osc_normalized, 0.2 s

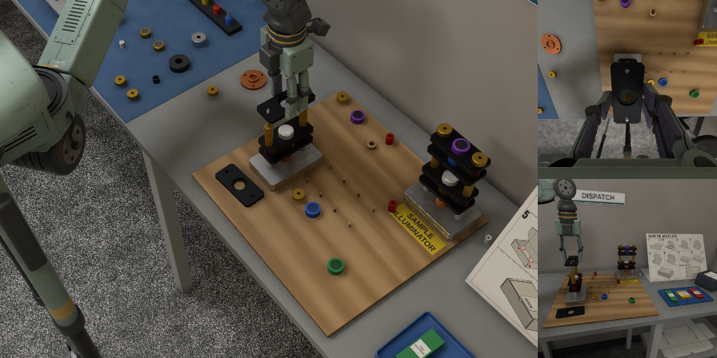R 615 -181 1010, 0 0 -100, -8 -100 0, 47. Base. Camera 35 -824 1909, 38 46 -80, 76 -65 -1

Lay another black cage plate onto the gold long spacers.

[-0.001, 0.000, -0.106, 0.000, 0.000, 0.000, 0.37, 0.000, 0.000, 0.000]
